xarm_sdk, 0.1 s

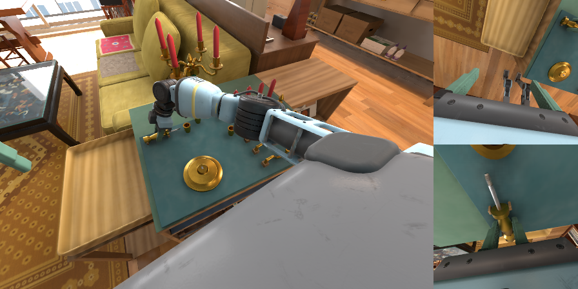R 677 -54 26, 6 42 -91, -99 11 -1, 27. L 474 224 306, 0 0 -100, 0 -100 0, 110. Base. Head -32 54. Camera 198 -39 533, 50 -31 -81, -53 -85 0
right.set_servo_cartesian([677.2, -53.8, 25.6, -179.2, 25.0, -95.8])
right.set_gripper_position(205)
left.set_servo_cartesian([473.6, 224.3, 305.5, 179.8, 0.1, -0.1])
left.set_gripper_position(850)
base.move(0.0, 0.0, 0.0)
head.move(-32.1, 53.9)

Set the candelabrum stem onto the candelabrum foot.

right.set_servo_cartesian([676.8, -53.7, 30.5, -179.2, 24.9, -95.8])
right.set_gripper_position(125)
left.set_servo_cartesian([473.4, 224.3, 305.6, 179.8, 0.1, -0.1])
